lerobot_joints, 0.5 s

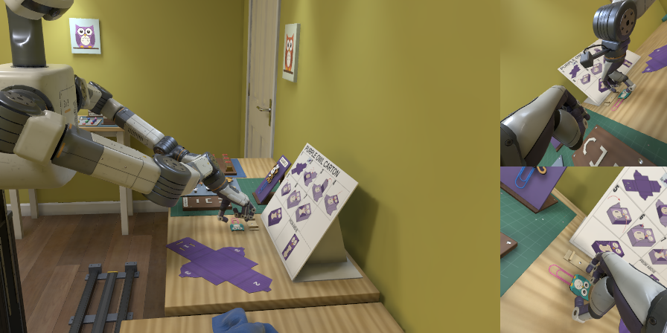R joints 62 -12 -89 59 26 -74 82, 574 173 19, 0 0 -100, 100 -2 0, 33, tips 15 13 110, 15 80 110, 6 43 74, -10 40 66, -21 39 60. L joints 9 82 -44 106 40 14 27, 506 341 96, 48 -31 -82, -69 44 -57, 0, tips 21 -44 80, 18 -48 125, 6 -44 74, -10 -40 66, -22 -39 60. Torso joints 722. Base. Camera 389 -1114 593, 16 94 -28, 99 -16 3
{"right_j1.pos": 62.0, "right_j2.pos": -11.8, "right_j3.pos": -89.2, "right_j4.pos": 59.5, "right_j5.pos": 25.9, "right_j6.pos": -74.0, "right_j7.pos": 82.1, "right_grip.pos": 35, "right_thumb_x.pos": 15.4, "right_thumb_y.pos": 13.4, "right_thumb_z.pos": 109.7, "right_index_x.pos": 15.2, "right_index_y.pos": 80.5, "right_index_z.pos": 110.2, "right_middle_x.pos": 6.2, "right_middle_y.pos": 43.2, "right_middle_z.pos": 74.4, "right_ring_x.pos": -10.1, "right_ring_y.pos": 40.0, "right_ring_z.pos": 66.0, "right_little_x.pos": -21.1, "right_little_y.pos": 38.7, "right_little_z.pos": 59.7, "left_j1.pos": 8.7, "left_j2.pos": 82.0, "left_j3.pos": -43.6, "left_j4.pos": 106.3, "left_j5.pos": 40.2, "left_j6.pos": 13.9, "left_j7.pos": 26.9, "left_grip.pos": 0, "left_thumb_x.pos": 21.0, "left_thumb_y.pos": -44.0, "left_thumb_z.pos": 80.2, "left_index_x.pos": 17.6, "left_index_y.pos": -48.1, "left_index_z.pos": 124.5, "left_middle_x.pos": 5.9, "left_middle_y.pos": -43.6, "left_middle_z.pos": 74.4, "left_ring_x.pos": -10.1, "left_ring_y.pos": -40.1, "left_ring_z.pos": 66.3, "left_little_x.pos": -22.4, "left_little_y.pos": -39.1, "left_little_z.pos": 60.2, "t1.pos": 721.8, "forward.pos": 0.0, "left.pos": 0.0, "turn_left.pos": 0.0}

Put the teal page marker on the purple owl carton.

{"right_j1.pos": 59.9, "right_j2.pos": -12.5, "right_j3.pos": -90.1, "right_j4.pos": 56.2, "right_j5.pos": 24.4, "right_j6.pos": -70.7, "right_j7.pos": 81.9, "right_grip.pos": 35, "right_thumb_x.pos": 15.4, "right_thumb_y.pos": 13.2, "right_thumb_z.pos": 109.7, "right_index_x.pos": 15.1, "right_index_y.pos": 80.5, "right_index_z.pos": 110.1, "right_middle_x.pos": 6.2, "right_middle_y.pos": 43.1, "right_middle_z.pos": 74.4, "right_ring_x.pos": -10.3, "right_ring_y.pos": 40.5, "right_ring_z.pos": 66.2, "right_little_x.pos": -21.2, "right_little_y.pos": 38.8, "right_little_z.pos": 60.3, "left_j1.pos": 9.2, "left_j2.pos": 81.8, "left_j3.pos": -44.1, "left_j4.pos": 106.0, "left_j5.pos": 39.5, "left_j6.pos": 13.9, "left_j7.pos": 27.7, "left_grip.pos": 0, "left_thumb_x.pos": 21.4, "left_thumb_y.pos": -44.6, "left_thumb_z.pos": 80.9, "left_index_x.pos": 17.6, "left_index_y.pos": -48.2, "left_index_z.pos": 124.5, "left_middle_x.pos": 5.7, "left_middle_y.pos": -43.9, "left_middle_z.pos": 74.4, "left_ring_x.pos": -10.1, "left_ring_y.pos": -40.1, "left_ring_z.pos": 66.2, "left_little_x.pos": -22.4, "left_little_y.pos": -38.6, "left_little_z.pos": 60.4, "t1.pos": 721.8, "forward.pos": 0.0, "left.pos": 0.0, "turn_left.pos": 0.0}
